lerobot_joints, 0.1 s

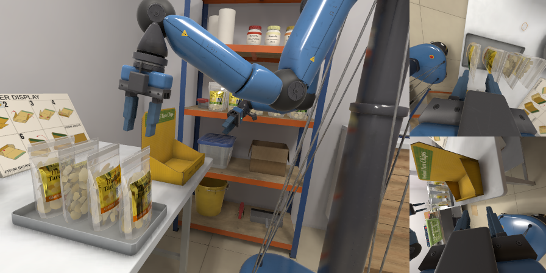R joints 42 -8 97 53 -98 -28, 398 -267 903, 42 68 -60, 0 -66 -75, 40. L joints 27 14 104 3 -111 68, 486 407 998, 14 1 -99, 99 5 14, 41. Torso joints 781. Base. Camera 235 842 1092, 23 -95 -21, -97 -25 8
{"right_j1.pos": 42.3, "right_j2.pos": -8.0, "right_j3.pos": 96.7, "right_j4.pos": 52.6, "right_j5.pos": -97.7, "right_j6.pos": -27.7, "right_grip.pos": 43, "left_j1.pos": 26.8, "left_j2.pos": 13.7, "left_j3.pos": 104.5, "left_j4.pos": 3.4, "left_j5.pos": -110.6, "left_j6.pos": 67.5, "left_grip.pos": 43, "t1.pos": 781.3, "forward.pos": 0.0, "left.pos": 0.0, "turn_left.pos": 0.0}

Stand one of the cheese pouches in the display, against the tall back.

{"right_j1.pos": 42.3, "right_j2.pos": -8.0, "right_j3.pos": 96.6, "right_j4.pos": 52.6, "right_j5.pos": -97.7, "right_j6.pos": -27.7, "right_grip.pos": 43, "left_j1.pos": 26.4, "left_j2.pos": 13.5, "left_j3.pos": 100.1, "left_j4.pos": 2.6, "left_j5.pos": -107.5, "left_j6.pos": 67.4, "left_grip.pos": 43, "t1.pos": 781.3, "forward.pos": -0.1, "left.pos": 0.1, "turn_left.pos": 0.0}
